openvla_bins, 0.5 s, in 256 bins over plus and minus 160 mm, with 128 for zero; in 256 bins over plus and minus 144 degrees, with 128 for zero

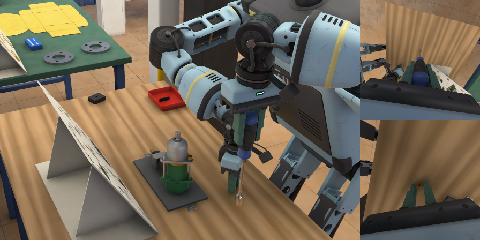R 147 180 1329, -2 86 51, -40 46 -79, 20. L 132 31 954, -3 86 52, -90 20 -39, 29. Base. Camera 849, 2 -86 -51

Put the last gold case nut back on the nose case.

128 122 123 128 128 128 0 128 128 128 128 128 128 0 128 128 128
